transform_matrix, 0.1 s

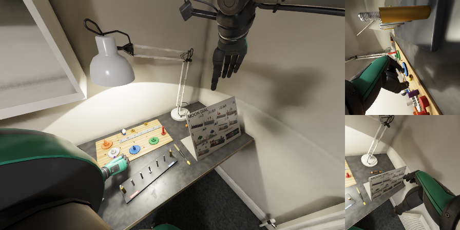R 488 86 524, 0 0 -100, 100 0 0, 96, tips 15 -12 123, 21 106 124, 4 106 125, -13 107 122, -28 104 102. L 269 481 48, 54 61 -58, -74 67 0, 15, tips 15 -26 125, 16 -69 126, 6 -43 74, -10 -40 66, -22 -39 60. Base. Camera 94 41 671, 69 38 -62, 47 -88 -2
right matrix: 0.000 1.000 -0.002 0.488 1.000 0.000 -0.001 0.086 -0.001 -0.002 -1.000 0.524; gripper: 0.096; thumb: 0.015 -0.012 0.123; index: 0.021 0.106 0.124; middle: 0.004 0.106 0.125; ring: -0.013 0.107 0.122; little: -0.028 0.104 0.102
left matrix: -0.389 -0.743 0.545 0.269 -0.429 0.669 0.607 0.481 -0.815 0.003 -0.579 0.048; gripper: 0.015; thumb: 0.015 -0.026 0.125; index: 0.016 -0.069 0.126; middle: 0.006 -0.043 0.074; ring: -0.010 -0.040 0.066; little: -0.022 -0.039 0.060
base: 0.000 0.000 0.000

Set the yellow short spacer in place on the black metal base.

right matrix: 0.000 1.000 -0.002 0.489 1.000 0.000 -0.001 0.086 -0.001 -0.002 -1.000 0.524
left matrix: -0.388 -0.744 0.544 0.269 -0.430 0.668 0.607 0.481 -0.815 0.002 -0.579 0.044; index: 0.015 -0.069 0.126; middle: 0.006 -0.044 0.074; little: -0.021 -0.039 0.060
